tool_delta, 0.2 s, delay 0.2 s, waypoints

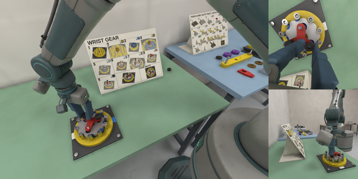R -237 421 297, 0 100 0, -97 0 26, 26. Camera 499, -2 69 72, 100 4 0

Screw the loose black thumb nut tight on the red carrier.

R496500500500500534492
